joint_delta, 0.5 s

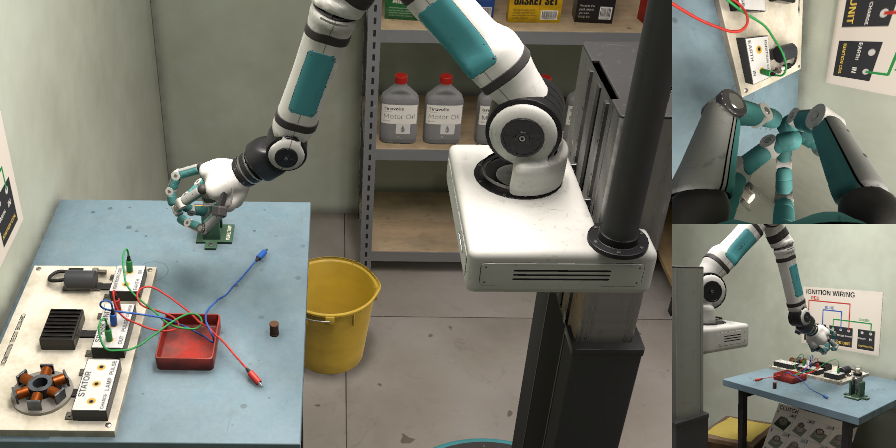R joints 14 35 126 -15 -36 60, 657 -106 168, 80 -4 -59, 31 -83 47, 20, tips 0 -17 138, 3 -3 138, 12 17 139, -10 14 136, 8 4 123. Torso joints 808. Base. Camera 377 1340 1145, -1 -82 -57, -100 0 1

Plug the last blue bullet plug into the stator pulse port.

R500395484484812364497t500500494i608466493m498497494r500500496l382460509
